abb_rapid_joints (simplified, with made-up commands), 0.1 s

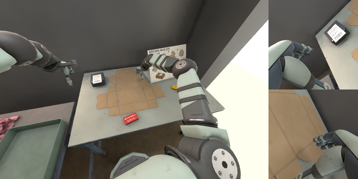R joints 111 30 39 58 32 -16 -54, 682 -323 890, -4 -5 -100, 99 10 -5, 81, tips 13 -10 103, 18 89 104, 3 90 105, -11 90 102. L joints 152 14 39 92 44 -22 -13, 569 127 1106, 0 0 -100, -100 0 0, 81, tips 13 10 103, 18 -89 104, 3 -89 105, -11 -90 102. Torso joints 678. Base. Head -23 48. Camera 128 -32 1409, 61 -26 -75, -39 -92 0
T_ROB_R: MoveAbsJ [110.7,30.0,39.4,57.6,32.1,-16.4,-53.9], v10, fine, tool0;
T_ROB_R: g_MoveTo 80.6;
T_ROB_R: Set_thumb [12.5,-10.4,103.3];
T_ROB_R: Set_index [17.7,89.0,104.3];
T_ROB_R: Set_middle [3.3,89.6,105.3];
T_ROB_R: Set_ring [-10.5,89.9,102.2];
T_ROB_L: MoveAbsJ [151.8,13.5,38.6,92.1,44.2,-22.5,-13.3], v10, fine, tool0;
T_ROB_L: g_MoveTo 80.6;
T_ROB_L: Set_thumb [12.6,10.3,103.3];
T_ROB_L: Set_index [17.7,-89.0,104.3];
T_ROB_L: Set_middle [3.4,-89.5,105.3];
T_ROB_L: Set_ring [-10.6,-90.1,102.1];
Set_torso [678.4];
Set_base [0.0,0.0,0.0];
Set_head [-23.1,48.4];

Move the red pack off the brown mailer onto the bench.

T_ROB_R: MoveAbsJ [107.3,33.5,45.2,53.7,37.5,-16.6,-57.5], v300, fine, tool0;
T_ROB_L: MoveAbsJ [151.9,13.5,38.6,91.9,44.2,-22.7,-13.4], v10, fine, tool0;
Set_torso [677.3];
